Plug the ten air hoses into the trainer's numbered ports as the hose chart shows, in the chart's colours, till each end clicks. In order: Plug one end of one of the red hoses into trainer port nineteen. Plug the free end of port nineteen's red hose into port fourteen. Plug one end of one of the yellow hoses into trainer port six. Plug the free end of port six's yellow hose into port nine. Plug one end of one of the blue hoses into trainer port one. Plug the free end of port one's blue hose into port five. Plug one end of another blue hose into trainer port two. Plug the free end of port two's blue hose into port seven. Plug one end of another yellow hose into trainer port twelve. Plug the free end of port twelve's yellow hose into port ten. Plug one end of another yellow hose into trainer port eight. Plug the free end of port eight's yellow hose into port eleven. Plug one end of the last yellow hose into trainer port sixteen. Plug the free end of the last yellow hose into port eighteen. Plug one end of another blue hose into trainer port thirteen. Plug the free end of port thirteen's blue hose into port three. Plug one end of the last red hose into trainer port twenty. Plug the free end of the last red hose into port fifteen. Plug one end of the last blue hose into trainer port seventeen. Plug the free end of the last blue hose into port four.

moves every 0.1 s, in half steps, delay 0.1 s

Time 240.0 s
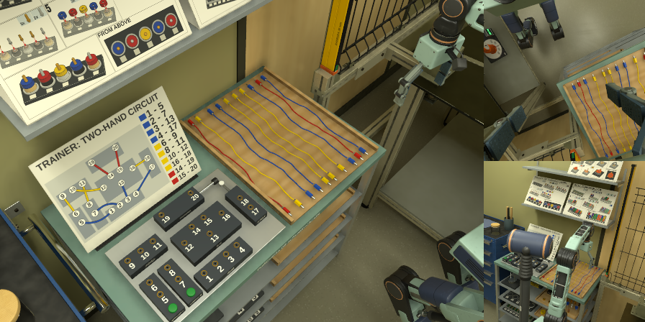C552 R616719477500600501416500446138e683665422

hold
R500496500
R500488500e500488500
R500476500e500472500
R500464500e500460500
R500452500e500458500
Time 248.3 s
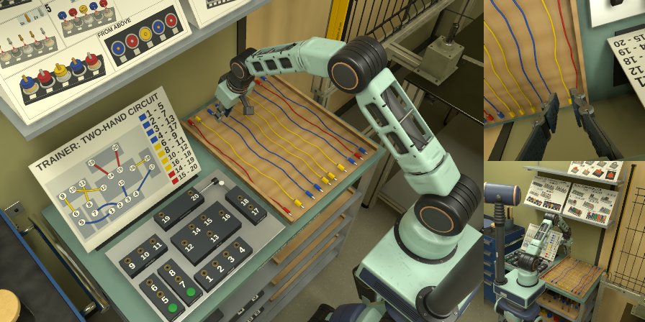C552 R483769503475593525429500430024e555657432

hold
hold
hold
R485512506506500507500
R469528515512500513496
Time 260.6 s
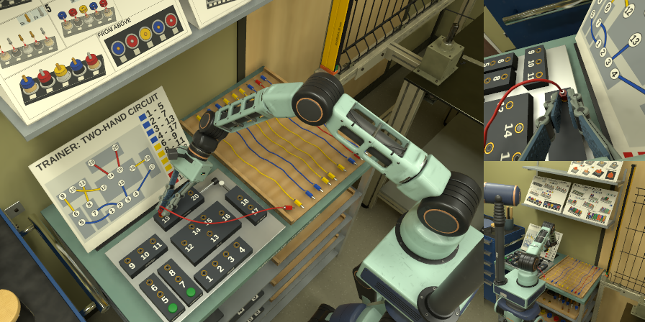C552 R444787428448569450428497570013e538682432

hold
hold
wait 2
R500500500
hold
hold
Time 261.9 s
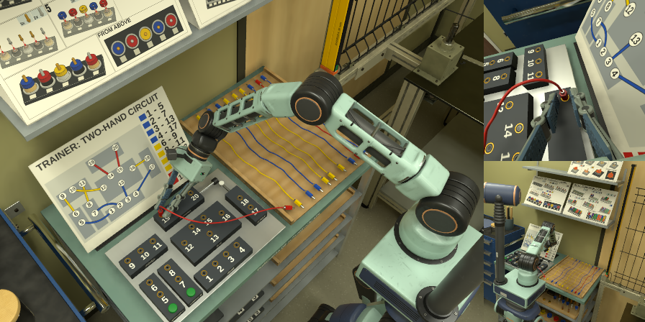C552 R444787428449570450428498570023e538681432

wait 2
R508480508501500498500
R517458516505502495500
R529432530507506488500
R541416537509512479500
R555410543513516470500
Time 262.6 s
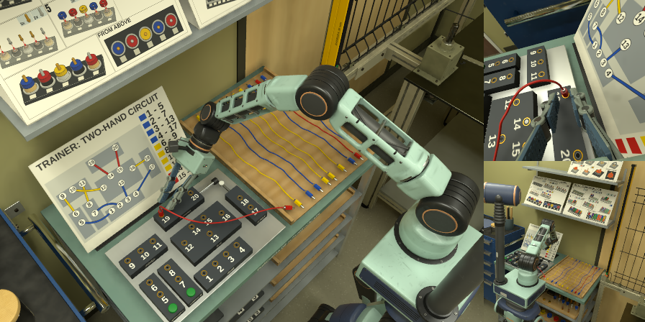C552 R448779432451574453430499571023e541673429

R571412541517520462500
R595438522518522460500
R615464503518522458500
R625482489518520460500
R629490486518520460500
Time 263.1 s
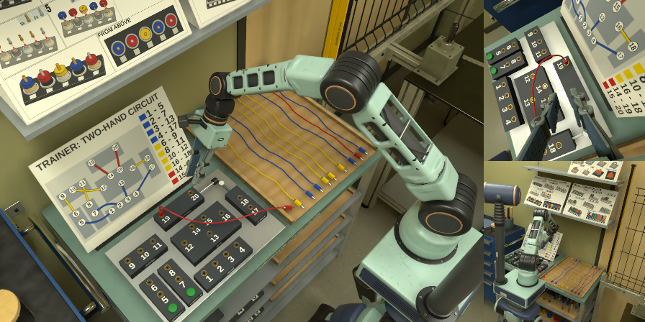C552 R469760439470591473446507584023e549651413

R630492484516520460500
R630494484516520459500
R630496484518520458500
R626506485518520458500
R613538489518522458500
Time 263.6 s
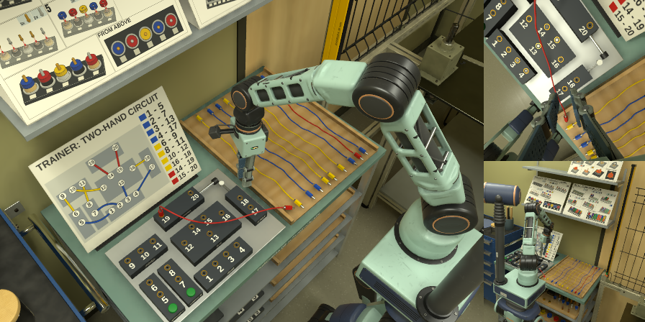C552 R504758435500600491466509594023e559638395

R594570496518522458500
R570586500517518462500
R554586502516516467500
R538568502512512476500
R525548502508508483500
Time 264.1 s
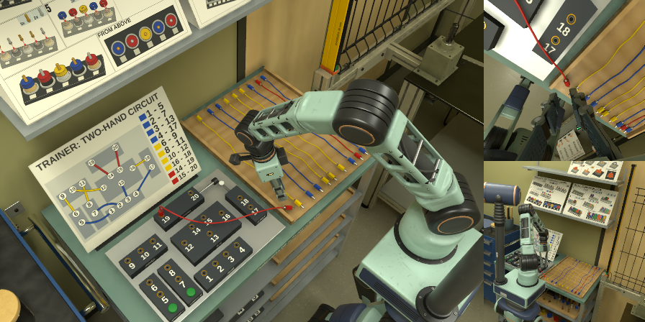C552 R527774434533594503486502599023e548647387

R512522499
R504506499
hold
hold
R501506502500492500500
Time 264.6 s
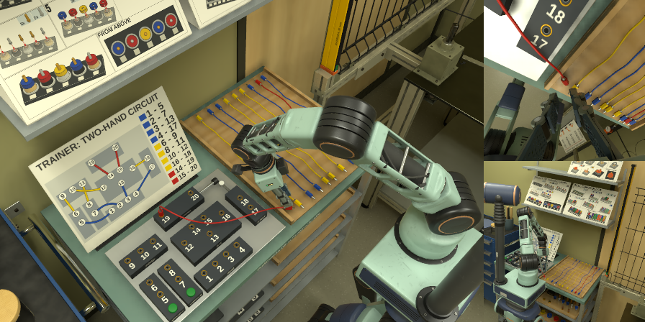C552 R530781434540592505490499599023e542653386

R503512503500484500500
R503516503498476501500
R503520505499468502500
R504522507501468502500
R503522505501470502500
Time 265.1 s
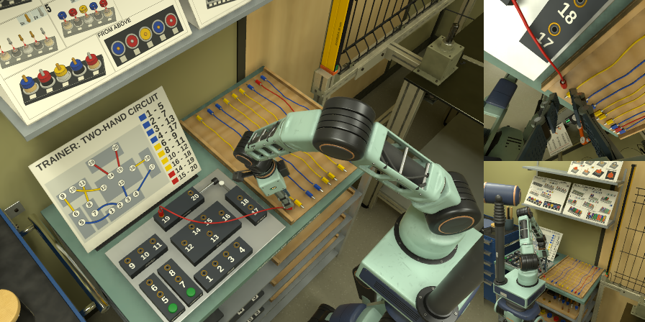C552 R531784435538592510473500596023e542653385

R503524503500476500500
R503526503500484500500
R501530502
R500528500
R500518500
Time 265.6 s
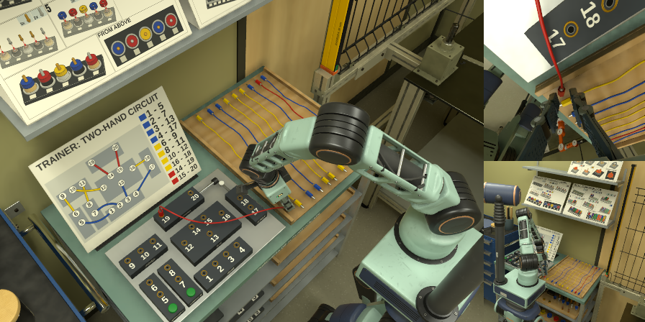C552 R532791436535592517456500590023e540656384

hold
hold
R498500499500500500477
hold
hold
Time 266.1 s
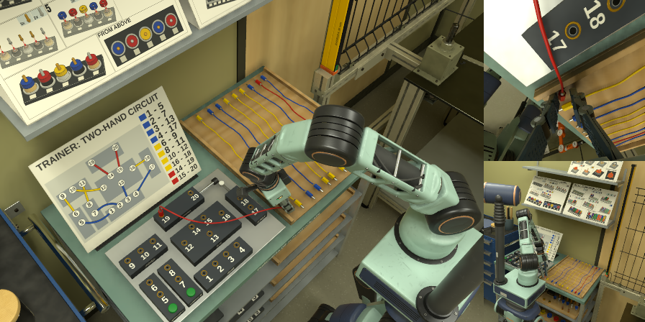C552 R532794436535592517456500590022e538657385

hold
hold
hold
hold
hold
hold
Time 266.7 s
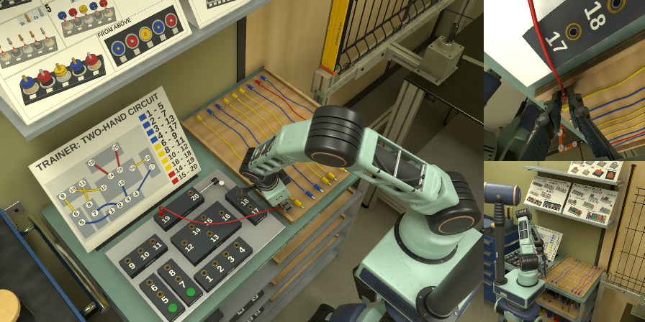C552 R532793436535592517456500590013e538657385

R496478499499500502500
R491452496
R481424493494498510500
R470408489488494516500
R458406490478492527500
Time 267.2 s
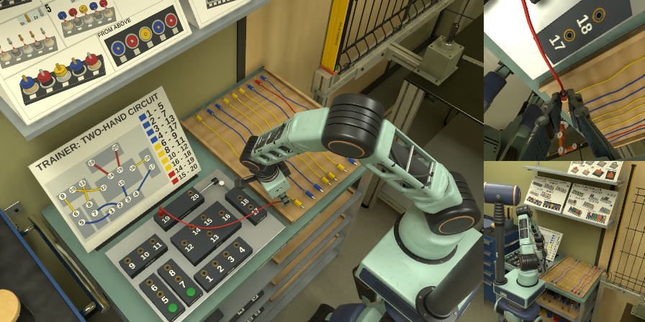C552 R528781434529594515454500589013e545650384

R447414489474490534500
R438426485471488539500
R431442481471488539500
R418460480469490539500
R409476479470490541500
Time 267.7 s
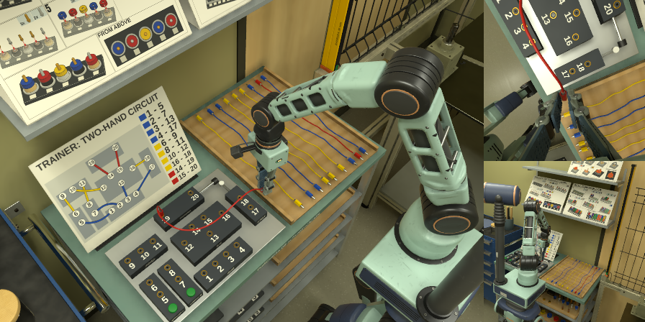C552 R512761430497600493445504583013e566634394

R405486476470488541500
R402490474472488541500
R400494475470488541500
R398500475470490543500
R400526475473490540500
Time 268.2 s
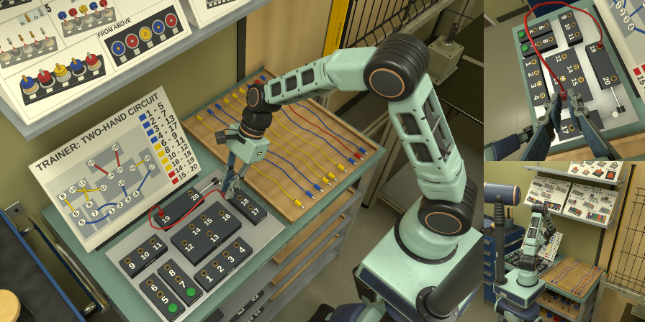C552 R486758424465587465434504575013e565638408

R406554475478492533500e442572571
R429578482485496521500e441576557
R458588489492500510500
R477574492
R488552495
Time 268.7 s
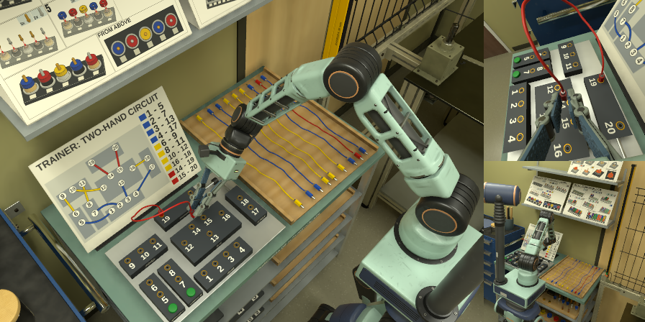C552 R468774419451572451429500571013e551655424

R495528497
hold
hold
hold
R500502500
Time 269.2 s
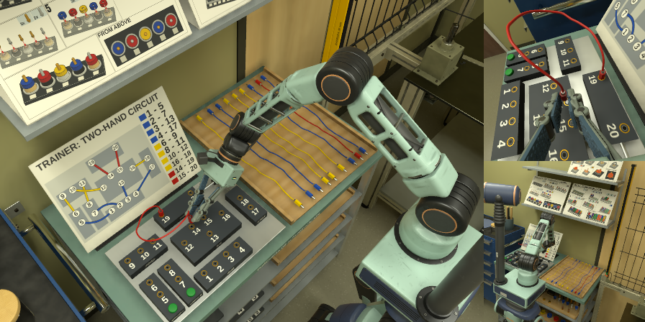C552 R467779419451572452430500571013e549659426

hold
hold
hold
R500502500503496503500
R500504500506492507500
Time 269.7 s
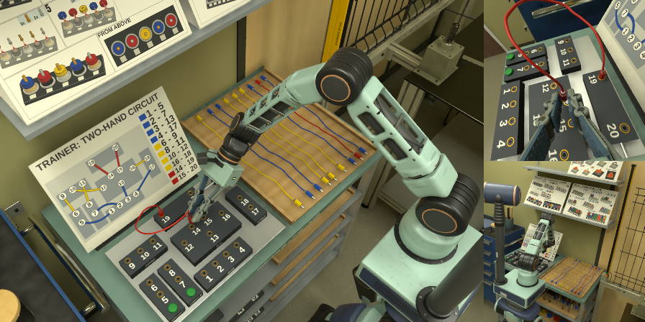C552 R467779419451572452430500571013e548660426

R500506500506488509500
R498506501507488511500
R498504501507490511500
R500502500504492507500
hold
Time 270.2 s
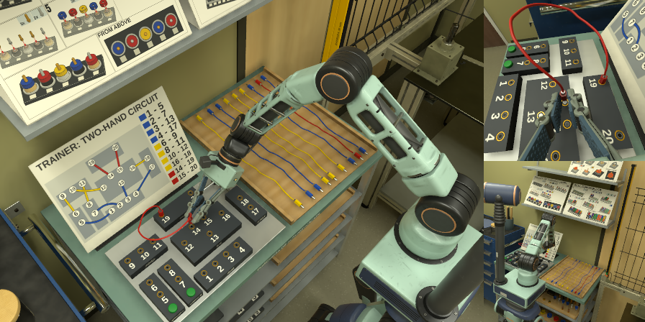C552 R466780419449571451424489564013e549661428

hold
R500502500
R500506500
R500508500
R500510500
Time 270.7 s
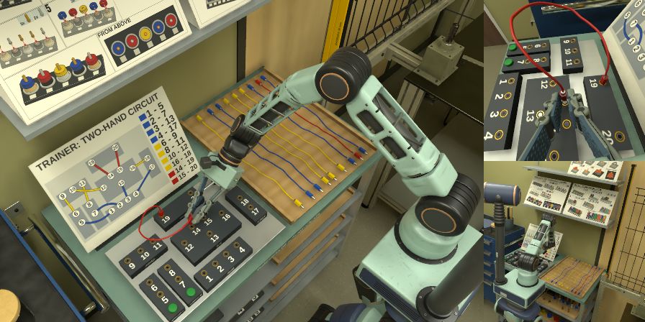C552 R466781419450571451423489563013e549662429

R500510500
R500510500
R500510500
R500510500
R500510500
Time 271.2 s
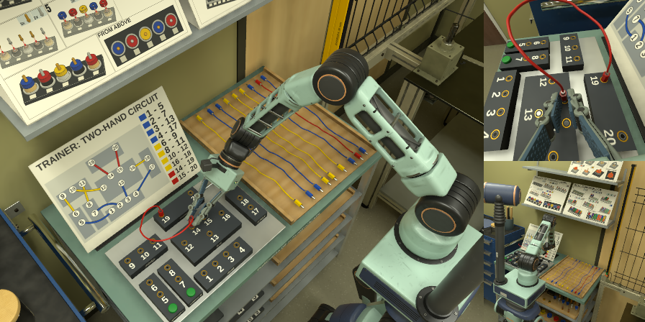C552 R466784419450571451423489562013e548663430

R500512500
R500516500
R500518500
R501518502
R501520502
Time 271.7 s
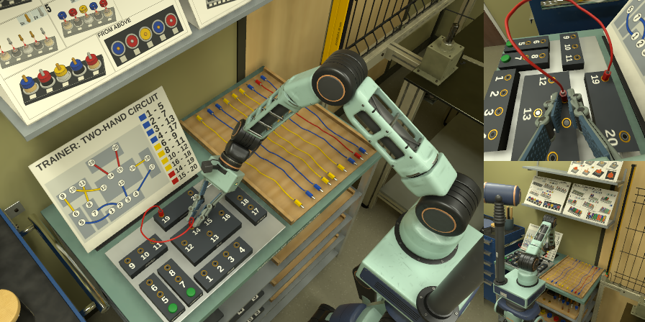C552 R466785419449570450423488563013e547665431

R501524502
R501528502
R501524502
R501528502
R496504501500500500500
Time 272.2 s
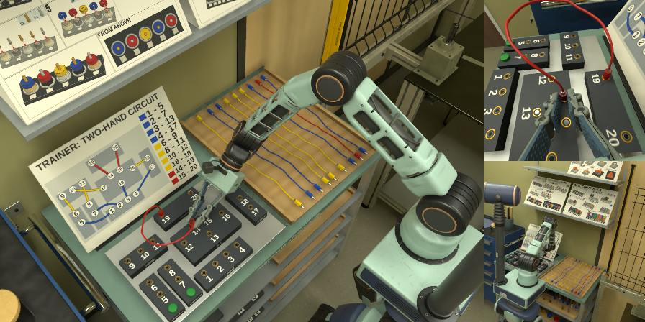C552 R466787419448569449423488562013e547667433

R498504501503500497500
hold
hold
hold
hold
